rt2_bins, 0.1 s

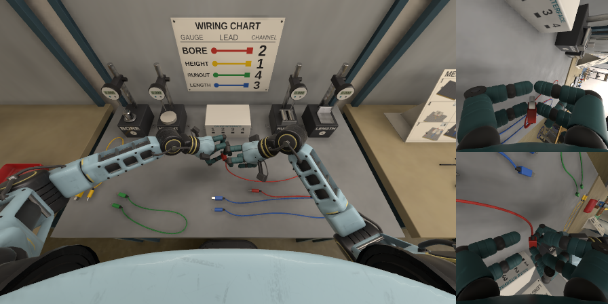R 403 -14 120, 11 68 -73, -24 73 64, 29, tips 19 -22 109, 19 22 109, -19 23 109, -19 -23 109. L 462 10 89, 24 -73 -64, 21 -61 77, 0, tips 19 10 105, 19 -7 104, -19 -12 107, -19 12 107. Base. Head 0 57. Camera 123 0 618, 54 0 -84, 0 -100 0

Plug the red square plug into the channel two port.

0 129 134 121 126 126 130 194 128 128 128 128 128 128 128 128 128 128 128 128 128 128 128 128 128 128 254 128 128 128 128 128 128 128 128 128 128 128 128 128 128 128 128 128
